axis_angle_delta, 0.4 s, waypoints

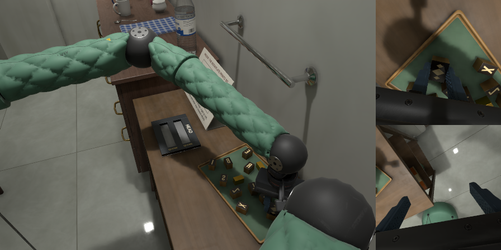R 870 -177 219, 0 0 -100, 0 -100 0, 110. L 927 103 30, 0 0 -100, -89 46 0, 29. Camera 740 -351 711, -4 77 -64, 100 0 -7

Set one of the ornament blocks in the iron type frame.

right position: 0.0 0.0 0.0; rotation: -0.49 -0.87 0.00 0.1
left position: 0.0 0.1 1.5; rotation: -0.33 -0.94 0.00 0.4; gripper: 1.5
